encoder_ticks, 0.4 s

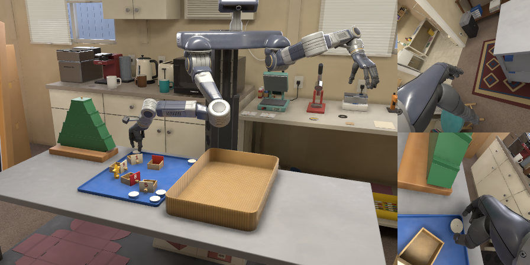R joints 2 53 105 107 -80 -65 53, 78 -515 43, 0 0 -100, -95 -33 0, 29, tips 15 17 124, 15 77 125, 6 44 74, -10 41 66, -21 39 60. L joints 4 109 79 101 -75 -106 -100, 366 472 336, 0 0 -100, -100 0 0, 96, tips 15 12 123, 21 -106 124, 4 -106 125, -13 -107 122, -28 -104 102. Torso joints 617. Base. Camera 1630 -737 629, -90 31 -32, 32 95 0
2067,2652,3243,3271,1140,1314,2655,29,15,17,124,15,77,125,6,44,74,-10,41,66,-21,39,60,2089,3294,2944,3196,1195,843,907,96,15,12,123,21,-106,124,4,-106,125,-13,-107,122,-28,-104,102,617,0,0,2048

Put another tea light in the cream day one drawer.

2050,2642,3260,3251,1141,1322,2687,29,15,17,124,15,77,125,7,44,74,-10,41,65,-21,39,59,2089,3294,2945,3196,1195,844,907,96,15,12,123,21,-106,124,4,-106,125,-13,-107,122,-28,-104,102,617,0,0,2048
